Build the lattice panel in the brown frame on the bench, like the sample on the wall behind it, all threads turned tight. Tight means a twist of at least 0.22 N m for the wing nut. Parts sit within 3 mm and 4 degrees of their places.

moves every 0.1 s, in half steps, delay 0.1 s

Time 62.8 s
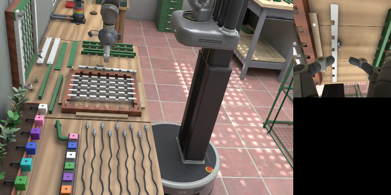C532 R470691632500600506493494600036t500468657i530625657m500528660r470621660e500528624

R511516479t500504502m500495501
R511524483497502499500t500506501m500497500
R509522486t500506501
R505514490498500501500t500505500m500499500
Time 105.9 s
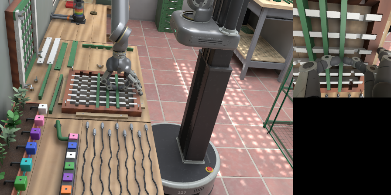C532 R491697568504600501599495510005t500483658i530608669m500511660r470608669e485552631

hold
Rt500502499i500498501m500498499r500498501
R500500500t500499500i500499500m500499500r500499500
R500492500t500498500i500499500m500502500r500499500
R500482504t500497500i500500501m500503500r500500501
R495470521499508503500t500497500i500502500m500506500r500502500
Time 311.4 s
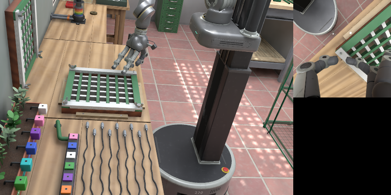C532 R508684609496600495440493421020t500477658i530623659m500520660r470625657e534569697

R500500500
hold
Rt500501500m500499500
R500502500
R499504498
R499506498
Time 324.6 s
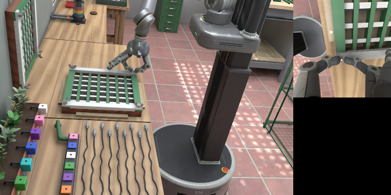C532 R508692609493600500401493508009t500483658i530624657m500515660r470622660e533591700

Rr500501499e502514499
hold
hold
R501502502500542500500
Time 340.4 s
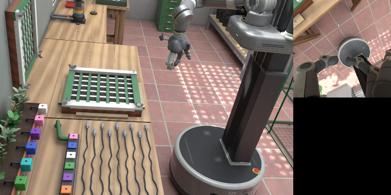C532 R559681614504600506550493586020t500478658i530625657m500521660r470625657e587613704

R500518500e500518500
R500522500e500524500
R500528500e500530500
R500536500e500536500
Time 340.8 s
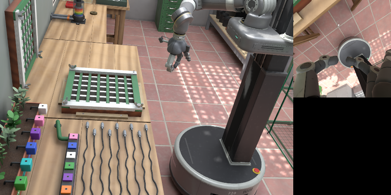C532 R559685614504600506550493586020t500478658i530625657m500521660r470625657e587617704

R500542500e500540500
R500548500e500544500
R500548500e500546500
R500548500e500546500
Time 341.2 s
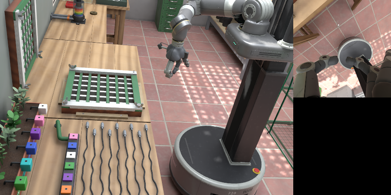C532 R559694614504600506550493586020t500478658i530625657m500521660r470625657e588626704

R500546500e500544500
R500542500e500542500
R500540500e500540500
R500540500e500540500
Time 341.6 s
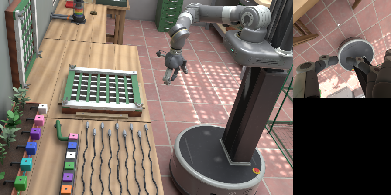C532 R559705614504600506550493586020t500478658i530625657m500521660r470625657e588636704

R500542500e500542500
R500540500e500542500
R500540500e500542500
R500542500e500542500
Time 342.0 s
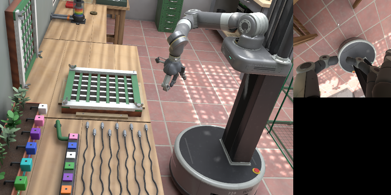C532 R559714614504600506550493586020t500478658i530625657m500521660r470625657e588645704

R500540500e500542500
R500542500e500540500
R500540500e500540500
R500538500e500540500
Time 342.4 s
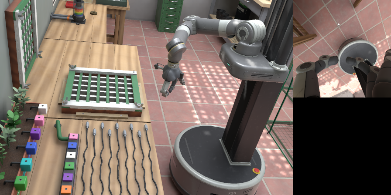C532 R559724614504600506550493586020t500478658i530625657m500521660r470625657e588655704

R500538500e500538500
R500538500e500538500
R500536500e500538500
R500536500e500536500
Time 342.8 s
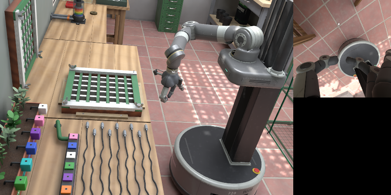C532 R559732614504600506550493586020t500478658i530625657m500521660r470625657e588664704

R502536499e500536500
R500536500e500536500
R500536500e500536500
R500538500e500536500
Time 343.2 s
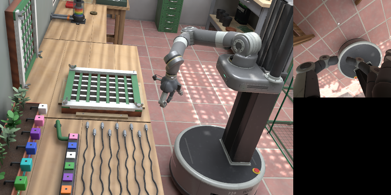C532 R559740614504600506550493586020t500478658i530625657m500521660r470625657e588672704

R500536500e500536500
R500536500e500536500
R500534500e500536500
R500534500e500536500
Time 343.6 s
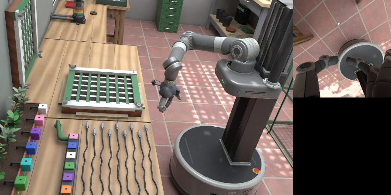C532 R559749614504600506550493586020t500478658i530625657m500521660r470625657e588680704

R500536500e500536500
R500538500e500536500
R500534500e500534500
R500532500e500534500
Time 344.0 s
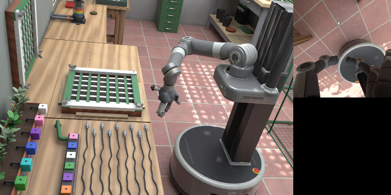C532 R559757614504600506550493586020t500478658i530625657m500521660r470625657e588688704

R500534500e500534500
R500534500e500534500
R500532500e498532501
R500526500e498532501
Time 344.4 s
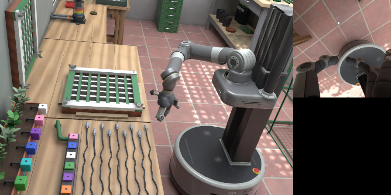C532 R559764614504600506550493586020t500478658i530625657m500521660r470625657e588696704

R500518500e498524501
R500510500e500514500
hold
hold
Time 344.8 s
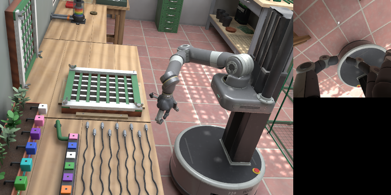C532 R559768614504600506550493586020t500478658i530625657m500521660r470625657e587701704

hold
hold
R500502500
R500508500e500506500
R500518500e500516500
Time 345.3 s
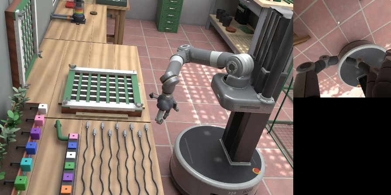C532 R559769614504600506550493586020t500478658i530625657m500521660r470625657e587701704

R500528500e500528500
R500536500e500536500
R500544500e500542500
R500550500e502546499
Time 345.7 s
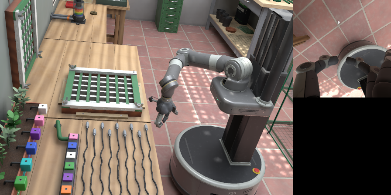C532 R559776614504600506550493586020t500478658i530625657m500521660r470625657e587707704

R500546500e502542499
R500536500e500536500
R500536500e500536500
R502536499e500536500
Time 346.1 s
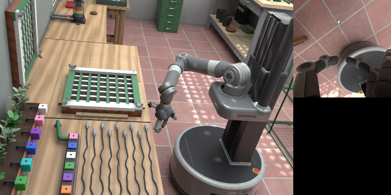C532 R559786614504600506550493586020t500478658i530625657m500521660r470625657e588716704

R500534500e500534500
R500534500e500534500
R500532500e500534500
R500532500e500534500
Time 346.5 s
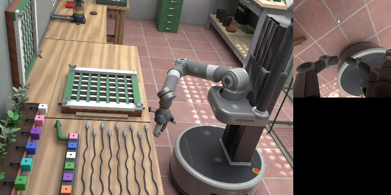C532 R559794614504600506550493586020t500478658i530625657m500521660r470625657e588724704

R500534500e500534500
R500534500e500534500
R500534500e500534500
R500534500e498532501
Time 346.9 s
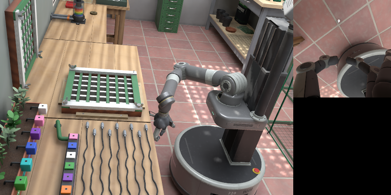C532 R559801614504600506550493586020t500478658i530625657m500521660r470625657e588732704

R500538500e498538501
R500542500e500544500
R500544500e500544500
R500542500e500542500
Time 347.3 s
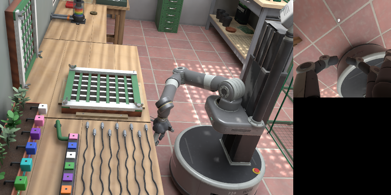C532 R559810614504600506550493586020t500478658i530625657m500521660r470625657e588740704

R500540500e500540500
R500532500e500536500
R500520500e498528501
R500510500
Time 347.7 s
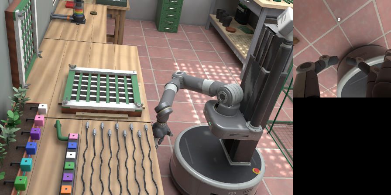C532 R559818614504600506550493586020t500478658i530625657m500521660r470625657e588749704

hold
hold
hold
hold
R496510501500488500500
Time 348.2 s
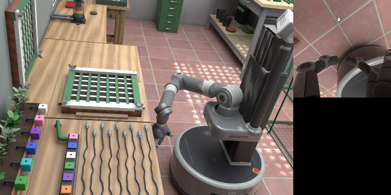C532 R559819614504600506550493586020t500478658i530625657m500521660r470625657e587751704

R490522506500474500500
R482540509500456500500
R475554512498438501500e501494502
R469562514498426501500e501496502
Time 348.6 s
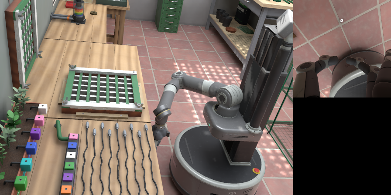C532 R556824615503600507532493595020t500478658i530625657m500521660r470625657e587749704

R468566517498422501500
R470568516498422501500
R469566514498422501500
R467566515498422501500e493498494
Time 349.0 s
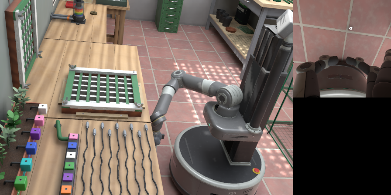C532 R549838619499600506473494596020t500478658i530625657m500521660r470625657e586747704

R468566517498422501500e493500494
R468566517498422501500e490498491
R468566517498422501500e487496488
R468566517498422501500e485502484
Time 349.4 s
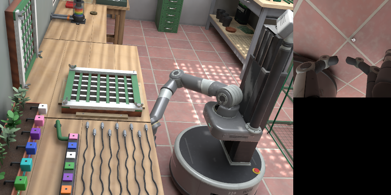C532 R542853622497600503423495563020t500478658i530625657m500521660r470625657e583746702

R468566517500422500500e485506482
R470566516500424500500e484508480
R470566516498422501500e480508476
R468566517498422501500e478512472
